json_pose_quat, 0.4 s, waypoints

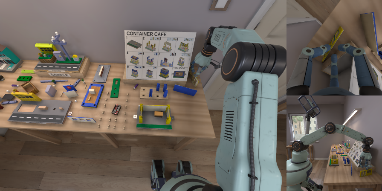R 617 -109 855, -1 0 -100, -22 98 1, 24, tips 0 -20 146, 17 10 146, -17 10 147. Base. Camera 45 213 1448, 54 2 -84, 4 -100 0
{"arm": {"position": [0.617, -0.109, 0.855], "rotation": [0.004, 0.112, -0.994, -0.003], "gripper": 0.024, "thumb": [0.000, -0.020, 0.146], "index": [0.017, 0.010, 0.146], "middle": [-0.017, 0.010, 0.147]}, "base": [0.000, 0.000, 0.000]}

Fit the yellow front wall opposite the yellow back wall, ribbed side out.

{"arm": {"position": [0.616, -0.112, 0.820], "rotation": [-0.001, 0.107, -0.994, -0.002], "middle": [-0.018, 0.010, 0.147]}}
